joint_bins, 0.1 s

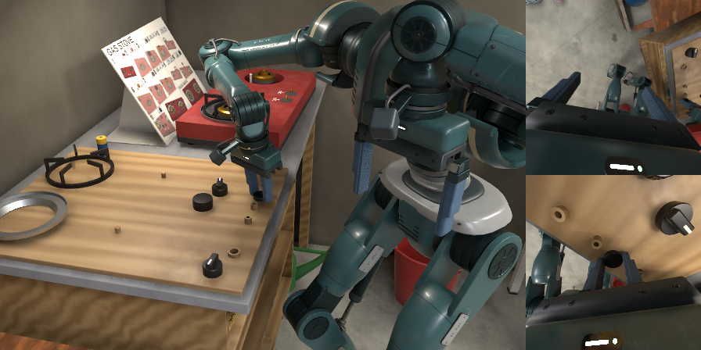R joints 70 53 -89 134 -101 91 64, 272 -180 30, -16 -4 -99, 30 -95 -1, 32. L joints 119 70 -89 127 -64 106 -107, 315 272 269, 0 0 -100, 22 -98 0, 110. Torso joints 348. Base. Camera 699 643 586, -41 -78 -48, -89 46 0

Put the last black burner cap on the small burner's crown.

133 130 132 131 136 132 129 0 128 128 128 128 128 128 128 255 128 128 128 128
